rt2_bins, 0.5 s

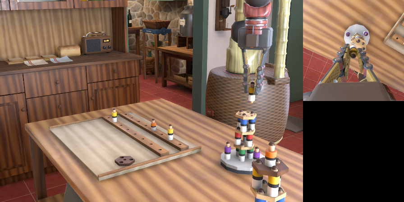R 352 558 267, 0 1 -100, 70 -72 -1, 18. Base. Camera 982 1478 537, -30 -91 -28, -95 32 -2

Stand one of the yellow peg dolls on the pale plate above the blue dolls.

0 127 127 97 127 127 128 254 128 128 128
